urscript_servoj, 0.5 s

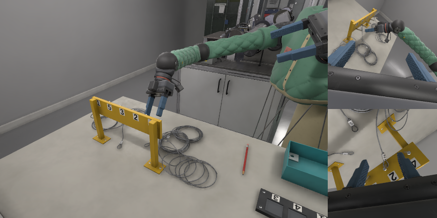R joints 79 -2 -77 69 -107 55 -148, 884 393 156, 27 63 -72, -65 68 35, 62. L joints -1 62 46 136 87 -75 -149, 539 490 415, 84 -37 -39, -25 -91 32, 110. Torso joints 590. Camera 846 990 512, 0 -87 -50, -100 1 -1
servoj([1.3840, -0.0290, -1.3360, 1.2044, -1.8611, 0.9536, -2.5766]) # right
rq_move(111) # right
servoj([-0.0143, 1.0877, 0.8094, 2.3816, 1.5110, -1.3018, -2.6066]) # left
rq_move(0) # left
set_torso([0.590])

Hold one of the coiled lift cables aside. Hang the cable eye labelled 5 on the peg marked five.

servoj([1.3475, 0.0174, -1.2869, 1.3146, -1.9821, 0.9546, -2.1215]) # right
rq_move(193) # right
servoj([-0.0147, 1.0876, 0.8073, 2.3803, 1.5106, -1.3006, -2.6076]) # left
